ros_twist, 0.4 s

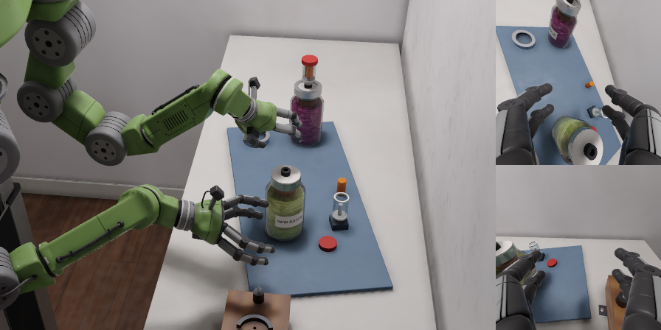R 521 -5 191, 92 19 -33, 18 -98 -5, 110, tips 18 -63 147, 18 63 147, -18 63 147, -18 -63 147. L 531 286 230, 45 51 -74, 89 -21 40, 79, tips 18 48 147, 18 -48 147, -18 -47 147, -18 48 147. Base. Camera 615 -1009 1143, -10 78 -61, 99 12 0

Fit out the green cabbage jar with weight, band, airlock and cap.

right_twist: {linear: {x: -0.045, y: 0.201, z: -0.082}, angular: {x: 0.03, y: -0.32, z: 0.35}}
right_gripper: {position: 0.111}
right_thumb: {thumb_x: 0.000, thumb_y: 0.000, thumb_z: 0.000}
right_index: {index_x: 0.000, index_y: 0.000, index_z: 0.000}
right_middle: {middle_x: 0.000, middle_y: 0.000, middle_z: 0.000}
right_ring: {ring_x: 0.000, ring_y: 0.000, ring_z: 0.000}
left_twist: {linear: {x: -0.062, y: 0.204, z: -0.060}, angular: {x: -0.97, y: -0.38, z: 1.26}}
left_gripper: {position: 0.080}
left_thumb: {thumb_x: 0.000, thumb_y: 0.000, thumb_z: 0.000}
left_index: {index_x: 0.000, index_y: 0.000, index_z: 0.000}
left_middle: {middle_x: 0.000, middle_y: 0.000, middle_z: 0.000}
left_ring: {ring_x: 0.000, ring_y: 0.000, ring_z: 0.000}
cmd_vel: {linear: {x: 0.000, y: 0.000}, angular: {z: 0.000}}
